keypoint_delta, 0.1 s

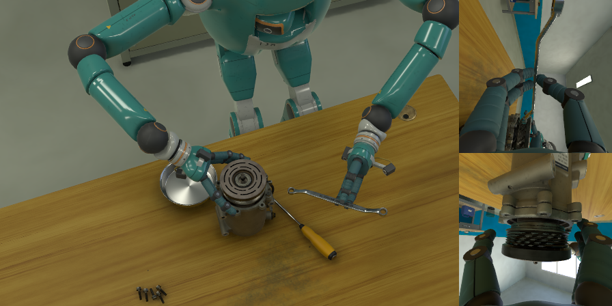R -50 1558 942, 80 56 -22, 19 10 98, 126, tips 0 -75 145, 12 74 147, -12 74 146. L 195 1523 876, -41 5 -91, -1 -100 -5, 1, tips 0 9 145, 12 -9 146, -12 -9 146. Camera 1729, -4 83 55, 100 4 0

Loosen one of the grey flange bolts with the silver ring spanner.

R503495488513516522472519527t500500501i500500500m500500500 L500500500500503500500494499t500488495i500511495m500512495
